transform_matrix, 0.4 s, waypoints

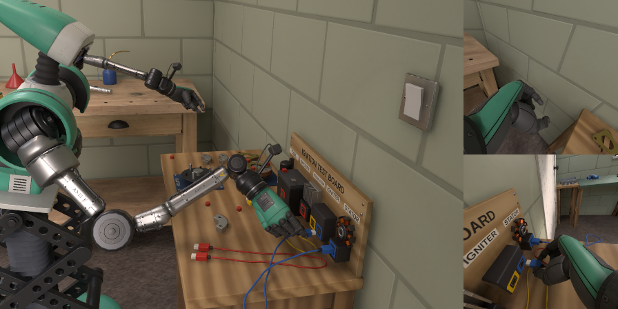R 688 -395 52, 69 -5 -72, -6 -100 1, 4, tips 16 34 124, 16 62 125, 7 45 62, -10 43 55, -22 42 51. L 560 410 141, 61 -36 -71, -50 -86 1, 15, tips 14 -26 124, 15 -68 125, 7 -43 74, -10 -41 66, -22 -39 60. Base. Camera 311 -1246 598, 21 91 -36, 98 -21 3
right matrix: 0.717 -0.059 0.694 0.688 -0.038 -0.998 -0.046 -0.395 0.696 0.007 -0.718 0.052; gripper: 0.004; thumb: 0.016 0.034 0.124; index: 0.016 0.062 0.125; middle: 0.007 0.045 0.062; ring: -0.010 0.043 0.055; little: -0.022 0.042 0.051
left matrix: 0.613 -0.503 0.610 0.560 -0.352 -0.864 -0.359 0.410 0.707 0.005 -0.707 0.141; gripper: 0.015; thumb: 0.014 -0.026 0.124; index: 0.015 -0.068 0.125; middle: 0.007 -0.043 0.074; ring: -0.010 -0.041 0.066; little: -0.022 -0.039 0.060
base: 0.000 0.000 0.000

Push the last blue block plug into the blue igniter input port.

right matrix: 0.718 -0.067 0.692 0.699 -0.010 -0.996 -0.086 -0.389 0.696 0.055 -0.716 0.051; gripper: 0.000; thumb: 0.018 0.047 0.120; index: 0.018 0.049 0.121; middle: 0.007 0.045 0.063; ring: -0.010 0.044 0.055
left matrix: 0.617 -0.497 0.611 0.560 -0.350 -0.868 -0.352 0.409 0.705 0.003 -0.709 0.141; middle: 0.007 -0.044 0.074; little: -0.021 -0.039 0.060
